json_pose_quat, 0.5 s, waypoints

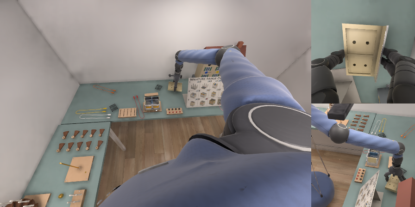R 813 -679 60, 0 0 -100, 79 -61 0, 93, tips 0 -60 177, 15 56 178, -15 56 178. Base. Camera 124 -47 933, 53 -29 -80, -49 -87 0
{"arm": {"position": [0.813, -0.679, 0.060], "rotation": [0.001, -0.898, -0.439, 0.001], "gripper": 0.093, "thumb": [0.000, -0.060, 0.177], "index": [0.015, 0.056, 0.178], "middle": [-0.015, 0.056, 0.178]}, "base": [0.000, 0.000, 0.000]}

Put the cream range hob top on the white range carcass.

{"arm": {"position": [0.770, -0.510, 0.144], "rotation": [0.003, -0.874, -0.486, 0.000], "gripper": 0.079, "thumb": [0.000, -0.046, 0.176], "index": [0.015, 0.045, 0.178], "middle": [-0.015, 0.045, 0.178]}}
